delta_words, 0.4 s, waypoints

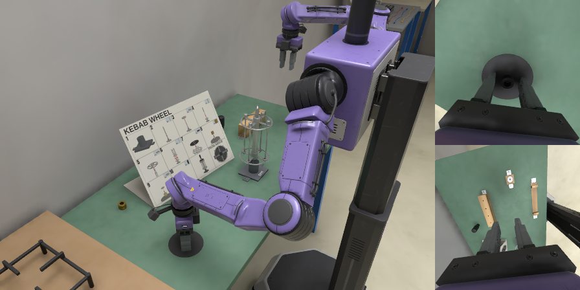R 289 539 1433, 0 100 0, 83 0 -56, 32. L -102 848 763, 0 100 0, -12 0 99, 50. Base. Camera 865, 0 55 84, 100 0 0

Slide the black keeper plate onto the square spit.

R right 0 L right 0 close 50 B500500500
